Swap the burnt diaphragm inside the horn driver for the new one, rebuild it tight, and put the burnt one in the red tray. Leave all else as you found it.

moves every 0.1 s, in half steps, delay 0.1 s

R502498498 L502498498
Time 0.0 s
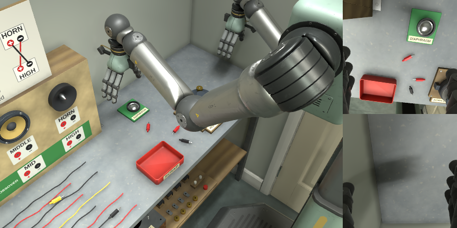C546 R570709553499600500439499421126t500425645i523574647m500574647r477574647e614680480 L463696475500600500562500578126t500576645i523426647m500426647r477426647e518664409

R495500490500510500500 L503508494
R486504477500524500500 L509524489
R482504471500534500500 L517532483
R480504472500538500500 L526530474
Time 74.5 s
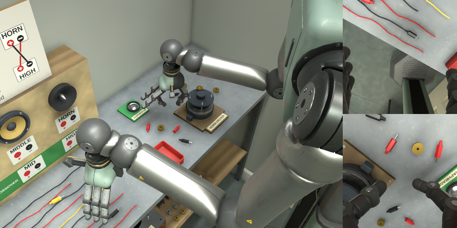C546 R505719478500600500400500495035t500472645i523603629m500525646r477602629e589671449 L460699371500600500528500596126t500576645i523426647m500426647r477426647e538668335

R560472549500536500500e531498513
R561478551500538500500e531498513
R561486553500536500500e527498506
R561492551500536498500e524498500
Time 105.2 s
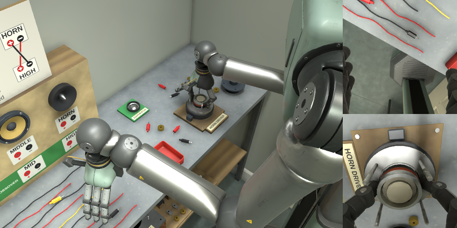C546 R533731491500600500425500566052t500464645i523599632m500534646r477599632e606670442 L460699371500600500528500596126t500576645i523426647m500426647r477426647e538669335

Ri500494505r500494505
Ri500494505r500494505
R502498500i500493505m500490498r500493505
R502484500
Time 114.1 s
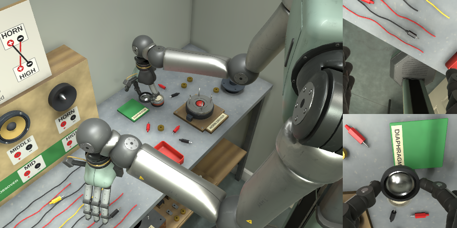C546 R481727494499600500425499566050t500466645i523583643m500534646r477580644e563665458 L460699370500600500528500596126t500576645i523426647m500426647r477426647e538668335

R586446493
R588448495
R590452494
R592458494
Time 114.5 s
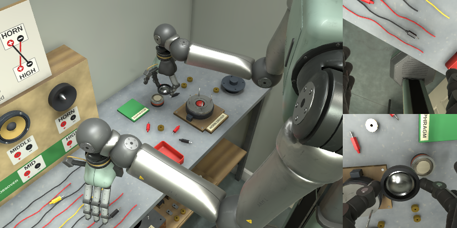C546 R500715493499600500425499566050t500466645i523579645m500534646r477578645e582670460 L460699371500600500528500596126t500576645i523426647m500426647r477426647e538668335

R594464494
R598470492
R590494492e575494488
R580528495
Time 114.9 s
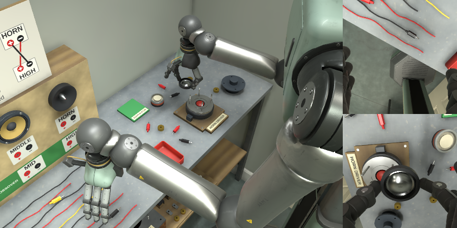C546 R523706492499600500425499566050t500466645i523579645m500534646r477578645e605670458 L460699371500600500528500596126t500576645i523426647m500426647r477426647e538668335

R558552497
R526558498
R506558498
R500554498
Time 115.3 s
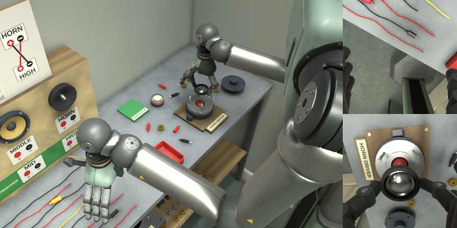C546 R533716491500600500425500567050t500466645i523579645m500534646r477578645e610669451 L460699371500600500528500596126t500576645i523426647m500426647r477426647e538668335

R502546498
R502540500
R502530500
hold
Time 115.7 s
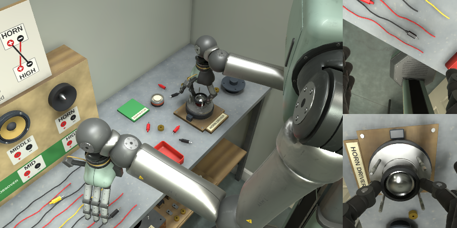C546 R533727491500600500425500567050t500466645i523579645m500534646r477578645e607670444 L460699371500600500528500596126t500576645i523426647m500426647r477426647e538668335

hold
hold
hold
R502502500
R502506500500498500500
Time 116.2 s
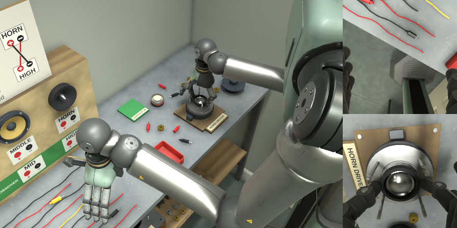C546 R533729491500600500425500567050t500466645i523579645m500534646r477578645e607670443 L460699371500600500528500596126t500576645i523426647m500426647r477426647e538668335

R502508500
R502510498
R502510498
R502496500
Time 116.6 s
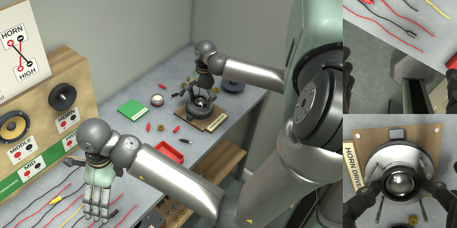C546 R533731491500600500425500566050t500466645i523579645m500534646r477578645e606670442 L460699371500600500528500596126t500576645i523426647m500426647r477426647e538668335

hold
hold
hold
hold
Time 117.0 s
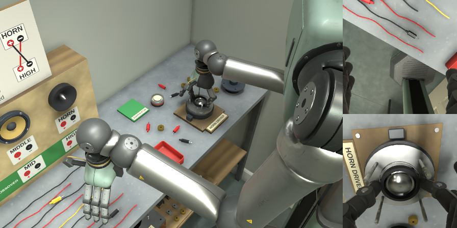C546 R533730491500600500425500566050t500465645i523579645m500534646r477578645e606670442 L460699371500600500528500596126t500576645i523426647m500426647r477426647e538668335

hold
hold
R500500498
R500500498502500500500
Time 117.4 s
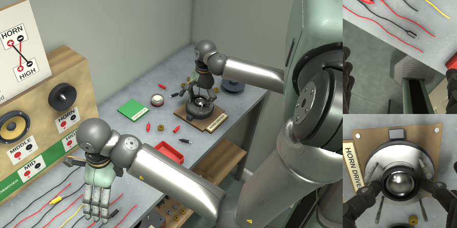C546 R533730491500600500425500566050t500465645i523579645m500534646r477578645e606670442 L460699371500600500528500596126t500576645i523426647m500426647r477426647e538668335

R500500496
hold
R502500498
R502500498
R502502498
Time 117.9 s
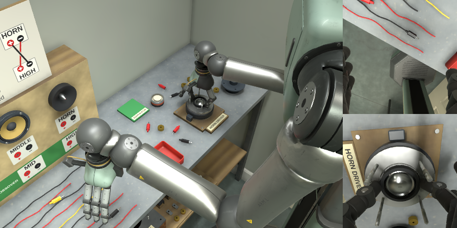C546 R533731491500600501425500566050t500466645i523579645m500534646r477578645e606670443 L460699371500600500528500596126t500576645i523426647m500426647r477426647e538668335

hold
R504500500
hold
hold
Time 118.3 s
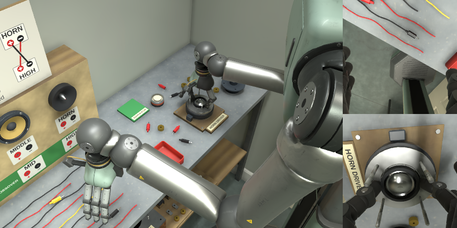C546 R533731491500600500425500566050t500466645i523579645m500534646r477578645e606670442 L460699371500600500528500596126t500576645i523426647m500426647r477426647e538668335

R502500502
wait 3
R500500500
hold
R498500500
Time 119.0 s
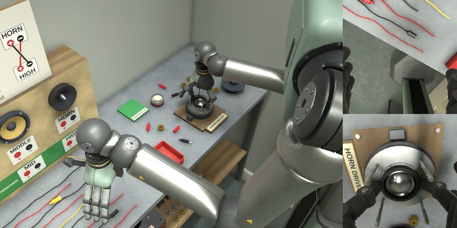C546 R533731491500600500425500566050t500466645i523579645m500534646r477578645e606670443 L460699371500600500528500596126t500576645i523426647m500426647r477426647e538668335

R500500498
R502500498
hold
hold
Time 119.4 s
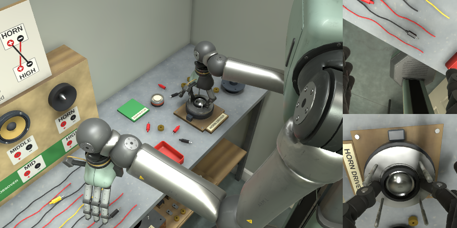C546 R533731491500600500425500566050t500466645i523579645m500534646r477578645e606670443 L460699371500600500528500596126t500576645i523426647m500426647r477426647e538668335

R504502498
R504506498500502500500
R502508498
R502498500500500500500
hold
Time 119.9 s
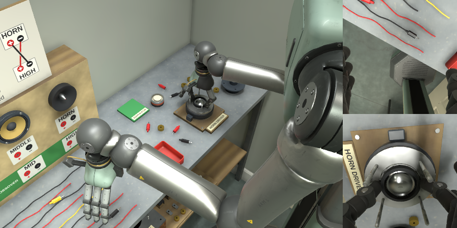C546 R533731491500600500425500566050t500466645i523579645m500534646r477578645e606670443 L460699370500600500528500596126t500576645i523426647m500426647r477426647e538668335

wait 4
Rt500504500i500499500m500494500
Rt500501500i500499500m500499500
Rt500499500i500501500m500501500
Ri500501500
Rt500499500m500501500
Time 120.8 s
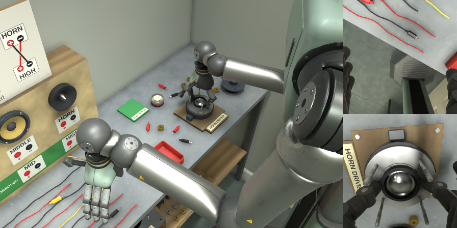C546 R533731491500600500425500566053t500465645i523579645m500536646r477578645e606670443 L460699371500600500528500596126t500576645i523426647m500426647r477426647e538668335

Rt500498500m500501500
Rt500495500m500505500
Rt500490500i500511494m500508500r500512494
Rt500493500i500517490r500514492
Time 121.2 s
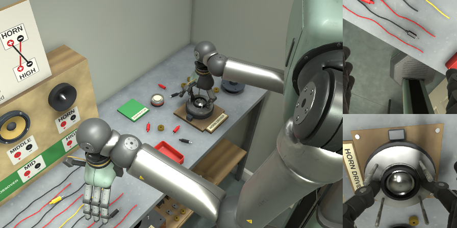C546 R533731491500600500425500566058t500462645i523579645m500538646r477578645e606670443 L460699371500600500528500596126t500576645i523426647m500426647r477426647e538668335

Ri500517489r500517489
Ri500513490m500502500r500515489
Ri500508493m500500501
Ri500508493r500507494
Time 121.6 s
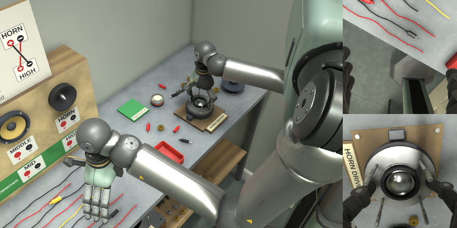C546 R533731491500600500425500566069t500457645i523595635m500544646r477597634e606670443 L460699371500600500528500596126t500576645i523426647m500426647r477426647e538668335

Ri500508493r500504497
R502500498
Ri500504496
Rm500499500
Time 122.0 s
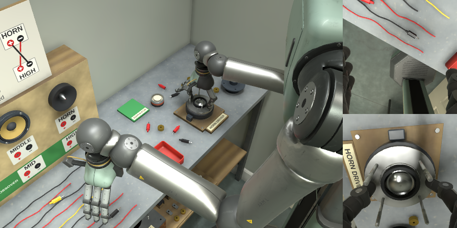C546 R533731491500600500425500566069t500457645i523601631m500543647r477603629e606670443 L460699371500600500528500596126t500576645i523426647m500426647r477426647e538668335

R502492498
R502474498i500502498
R502458500
R502452500
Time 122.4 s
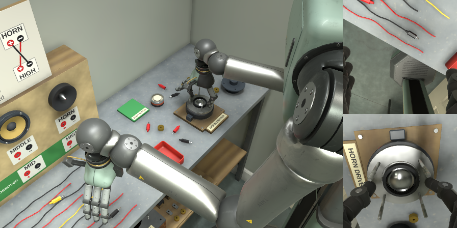C546 R533727491500600500425500566068t500457645i523599632m500543647r477603629e607670444 L460699371500600500528500596126t500576645i523426647m500426647r477426647e538668335

R502452500
R502448500
R484454503498502500500
R451460516498510500500
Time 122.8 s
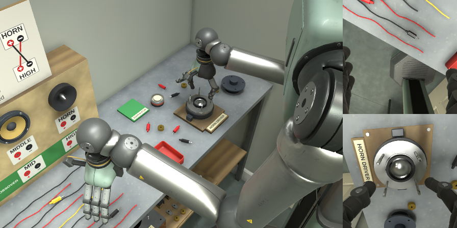C546 R533717491500600500425500566068t500457645i523599632m500543647r477603629e610669450 L460699371500600500528500596126t500576645i523426647m500426647r477426647e538668335

R424470526500514500500
R408484530500516500500
R408498530500516500500
R412508528500516502500
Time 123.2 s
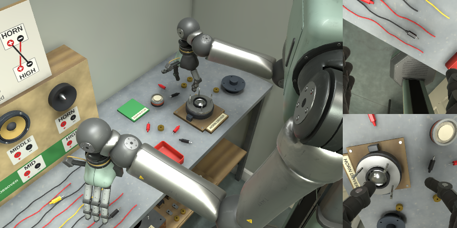C546 R515712497501600500433501574068t500457645i523599632m500543647r477603629e596670460 L460699371500600500528500596126t500576645i523426647m500426647r477426647e538668335

R416520527500516502500
R422536525500516502500
R430552522502516502500
R447564517502516502500
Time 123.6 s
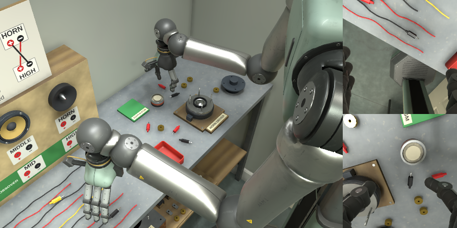C546 R497718503500600499442501582068t500457645i523599632m500543647r477603629e576668463 L460699371500600500528500596126t500576645i523426647m500426647r477426647e538668335

R467566511502514502500
R486558503502512502500
R498542500500510502500
R502520498
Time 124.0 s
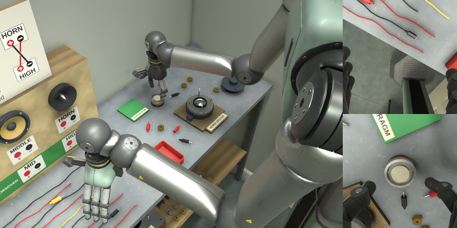C546 R490732505500600500451501587068t500457645i523599632m500543647r477603629e565666459 L460699371500600500528500596126t500576645i523426647m500426647r477426647e538668335

hold
hold
R502518500502500500500
R502538502
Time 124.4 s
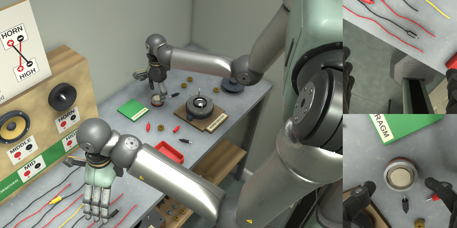C546 R490734505500600500452500588068t500457645i523599632m500543647r477603629e564666458 L460699371500600500528500596126t500576645i523426647m500426647r477426647e538668335

R502540500
R502530500
R504516500
hold
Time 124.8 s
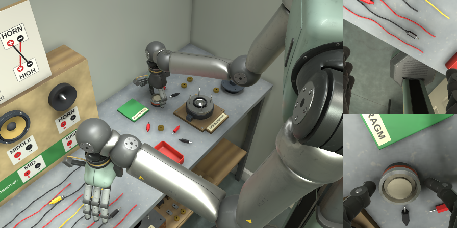C546 R490742505500600500452500588068t500457645i523599632m500543647r477603629e561665456 L460699371500600500528500596126t500576645i523426647m500426647r477426647e538668335

R502498498
Rt500502500m500499500
Rt500505500m500495500
Rt500509500m500492500
Rt500505500m500490500
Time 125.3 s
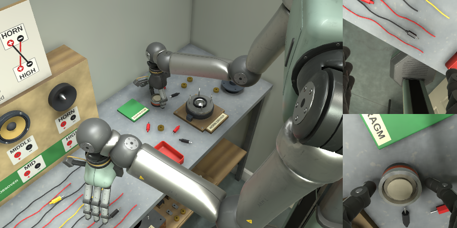C546 R490742505500600500452500588066t500458645i523599632m500542647r477603629e561665456 L460699371500600500528500596126t500576645i523426647m500426647r477426647e538668335

Rt500505500m500495500
Rt500501500m500499500
Rt500504500i500502498m500495499r500499501
Rt500507499i500499501m500489498r500496504
Ri500495504r500492506
Rt500508499i500494505r500492506
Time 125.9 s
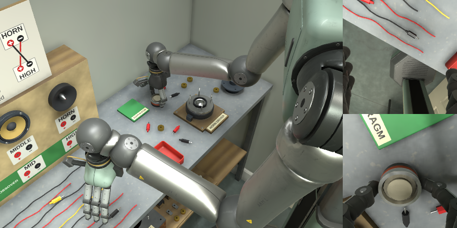C546 R490742505500600500452500588052t500464645i523598633m500533647r477601631e561665456 L460699371500600500528500596126t500576645i523426647m500426647r477426647e538668335

Ri500493505m500490498r500494505
Ri500494504r500493505
Rr500493504
R502494500i500495503r500493504
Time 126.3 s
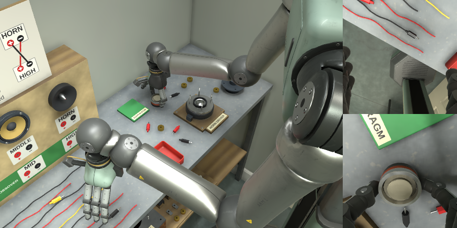C546 R490742505500600500452500588051t500464645i523591638m500533647r477594637e561665456 L460699371500600500528500596126t500576645i523426647m500426647r477426647e538668335

R506478498500496500500i500495503r500493504
R516458495500492500500i500495503r500493504
R533440491500490500500
R547428484500488500500i500497502r500494503
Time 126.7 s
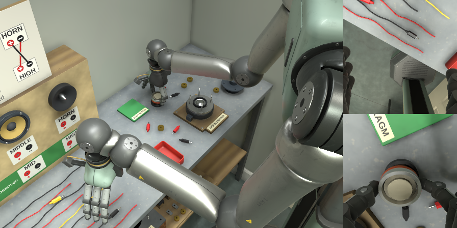C546 R491738505500600500449500586051t500464645i523586642m500533647r477585642e564666457 L460699371500600500528500596126t500576645i523426647m500426647r477426647e538668335

R558424477500486500500
R566426476500484500500
R572428476500484498500
R572434474500486498500i500501499r500498501
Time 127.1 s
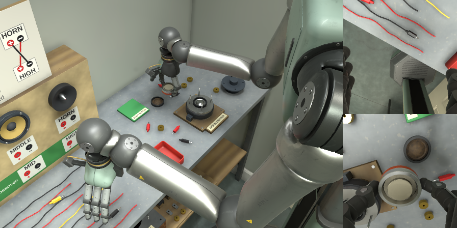C546 R503722501499600501441499580051t500464645i523583643m500533647r477579645e581670459 L460699371500600500528500596126t500576645i523426647m500426647r477426647e538668335

R576440474498486498500
R582448473498486500500e577496506
R588470470500486500500i500498501e582494493
R584498471500486498500
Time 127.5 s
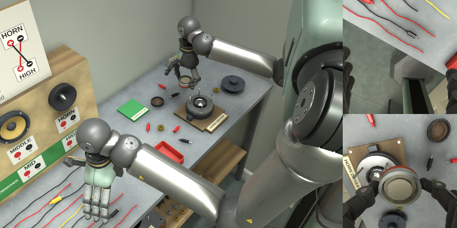C546 R520709495499600501432499574051t500464645i523584643m500533647r477578645e599670461 L460699371500600500528500596126t500576645i523426647m500426647r477426647e538668335

R559534481500486498500
R529562490500490498500
R510568495
R502556498500498500500
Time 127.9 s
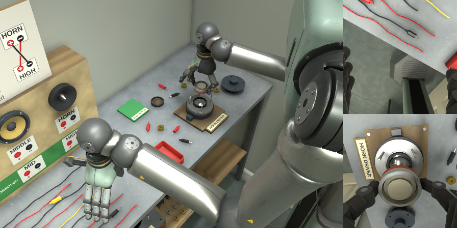C546 R533715491500600501426499567051t500464645i523582644m500533647r477578645e611669452 L460699371500600500528500596126t500576645i523426647m500426647r477426647e538668335

R502544500
R504538500
R502520500
R500504500
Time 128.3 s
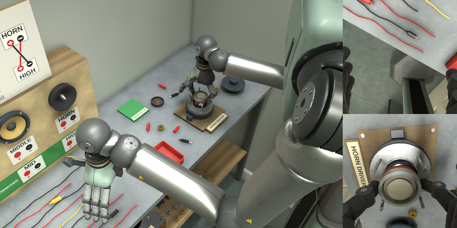C546 R533726491500600500425500566051t500464645i523582644m500533647r477578645e608670445 L460699371500600500528500596126t500576645i523426647m500426647r477426647e538668335

hold
hold
hold
R502498500498500500500
R502500500
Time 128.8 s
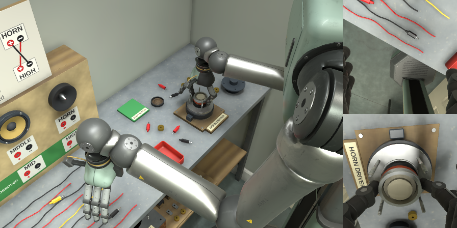C546 R533727491500600501425499566051t500464645i523582644m500533647r477578645e608670445 L460699371500600500528500596126t500576645i523426647m500426647r477426647e538668335

R500504498
R500506498
R502508500
R502508500
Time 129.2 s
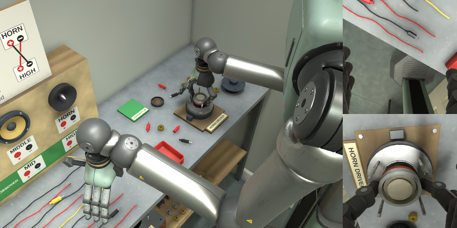C546 R533728491500600500425500566051t500464645i523582644m500533647r477578645e607670444 L460699371500600500528500596126t500576645i523426647m500426647r477426647e538668335

R502508500
R502508500
hold
R502498500
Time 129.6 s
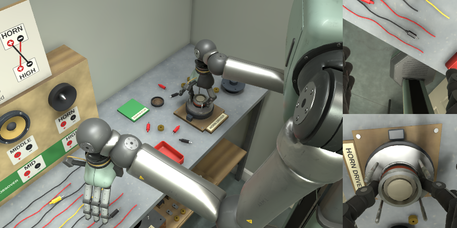C546 R533730491500600500425500566051t500464645i523582644m500533646r477578645e606670443 L460699371500600500528500596126t500576645i523426647m500426647r477426647e538668335

hold
hold
R502498498
hold
hold
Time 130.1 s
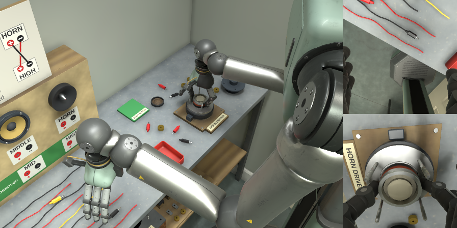C546 R533730491500600500425500566051t500464645i523582644m500533646r477578645e606670443 L460699371500600500528500596126t500576645i523426647m500426647r477426647e538668335

Rt500505499m500493499
Rt500502500m500498500
Rt500499500m500501500
hold
Rt500499500m500501500
Rt500499500
Rt500496500m500503500
Rt500492500i500508495m500507500r500509495
Rt500493500i500512492m500506500r500514492
Rt500496500i500513492r500516491
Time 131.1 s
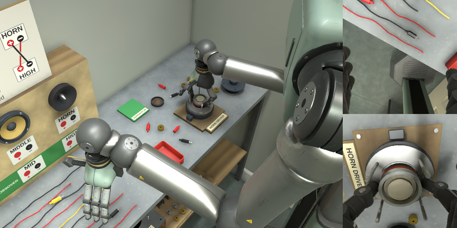C546 R533730491500600500425500566059t500461645i523583643m500538647r477579645e606670443 L460699371500600500528500596126t500576645i523426647m500426647r477426647e538668335

Ri500513491r500516490
Ri500510492r500512491
Ri500507494r500508493
Rr500505496
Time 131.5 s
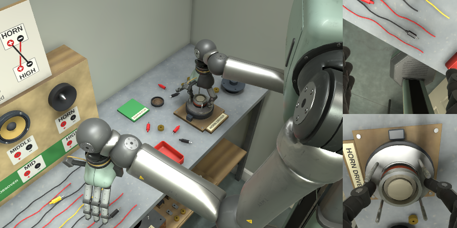C546 R533730491500600500425500566067t500457645i523599633m500541647r477597634e606670443 L460699371500600500528500596126t500576645i523426647m500426647r477426647e538668335

hold
Ri500504497
hold
R502496498
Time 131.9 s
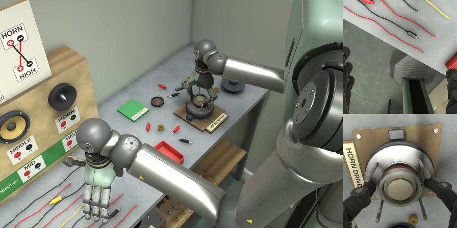C546 R533730491500600500425500566067t500457645i523601631m500542647r477603629e606670443 L460699371500600500528500596126t500576645i523426647m500426647r477426647e538668335

R502480498i500501499
R502462500
R502452500
R502450498t500502500m500498500
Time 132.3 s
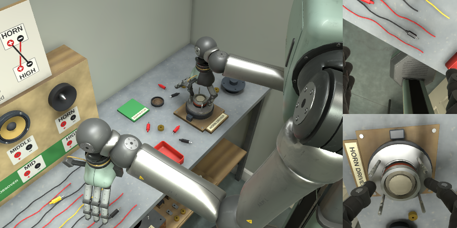C546 R533724491500600500425500566067t500457645i523603629m500542647r477602630e609670447 L460699371500600500528500596126t500576645i523426647m500426647r477426647e538668335

R504448502t500505500m500494500
R511446509t500509500m500495500
R535460529t500505500m500495500
R559476553t500505500m500495500
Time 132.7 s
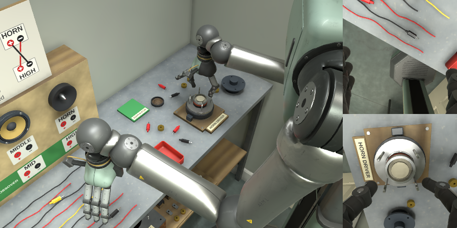C546 R534714492500600500425500566060t500460645i523603629m500538647r477602630e611669451 L460699371500600500528500596126t500576645i523426647m500426647r477426647e538668335

R569498562t500504500m500495500
R572512566t500503499i500499501
R570522564t500507499i500495504m500492499r500498502
R568526565t500501500i500499500m500499500r500500499
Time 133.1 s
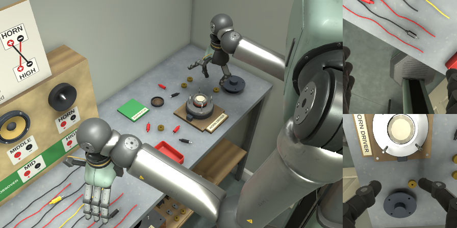C546 R548713505500600499425500566050t500465645i523603629m500533647r477602630e611669447 L460699371500600500528500596126t500576645i523426647m500426647r477426647e538668335

R568530563t500504500i500499501m500494499r500499500
R568534563t500499500i500503498m500502500r500502498
R563534559r500502498
R557532553r500502498
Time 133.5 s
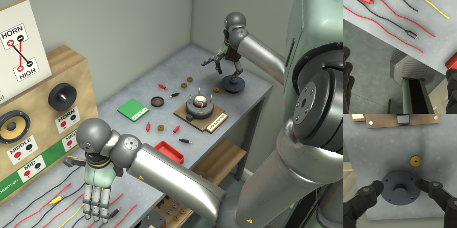C546 R563720519500600499425500566042t500468645i523602630m500529646r477599633e605670444 L460699371500600500528500596126t500576645i523426647m500426647r477426647e538668335

R544530540r500504496
R530526526r500503498
R515514511r500503498
Rr500504496
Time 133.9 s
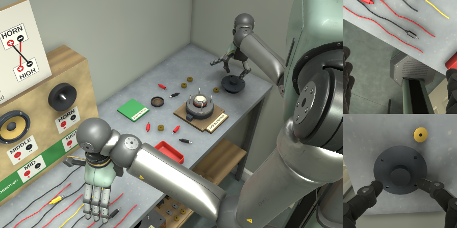C546 R573728529500600499425500566046t500467645i523602630m500531646r477600632e598671445 L460699371500600500528500596126t500576645i523426647m500426647r477426647e538668335

R502498498
hold
R502502498r500504496
R502520500r500504496
